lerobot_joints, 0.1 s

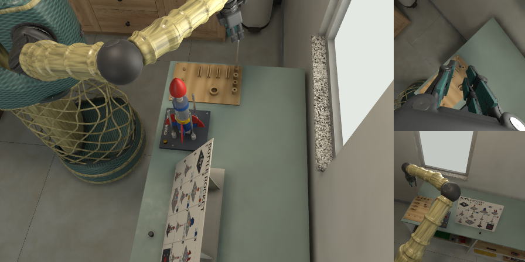R joints 126 37 54 98 -70 -66 37, 815 -174 242, 20 5 -98, 24 -97 0, 26. Torso joints 595. Base. Camera 576 -1101 1236, 2 47 -88, 99 -16 -6
{"j1.pos": 126.2, "j2.pos": 37.3, "j3.pos": 53.9, "j4.pos": 98.0, "j5.pos": -70.4, "j6.pos": -65.6, "j7.pos": 36.8, "grip.pos": 24, "t1.pos": 595.4, "forward.pos": 0.0, "left.pos": 0.0, "turn_left.pos": 0.0}

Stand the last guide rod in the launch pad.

{"j1.pos": 125.7, "j2.pos": 37.2, "j3.pos": 53.4, "j4.pos": 98.2, "j5.pos": -70.8, "j6.pos": -64.8, "j7.pos": 36.9, "grip.pos": 24, "t1.pos": 595.4, "forward.pos": 0.0, "left.pos": 0.0, "turn_left.pos": 0.0}
